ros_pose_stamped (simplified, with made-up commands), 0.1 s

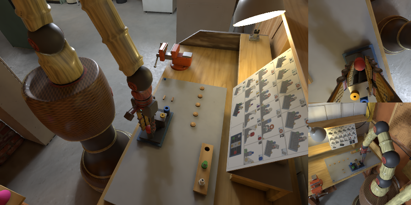R 317 -359 900, 0 0 -100, -55 84 0, 30. Base. Camera 244 -775 1522, 17 65 -74, 94 -34 -8
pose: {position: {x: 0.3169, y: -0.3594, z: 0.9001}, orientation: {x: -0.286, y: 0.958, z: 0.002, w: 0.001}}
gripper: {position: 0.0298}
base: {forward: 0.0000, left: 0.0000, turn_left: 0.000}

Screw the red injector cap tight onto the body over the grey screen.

pose: {position: {x: 0.3159, y: -0.3595, z: 0.8993}, orientation: {x: -0.063, y: 0.998, z: 0.002, w: 0.001}}
gripper: {position: 0.0209}
base: {forward: 0.0000, left: -0.0001, turn_left: 0.000}
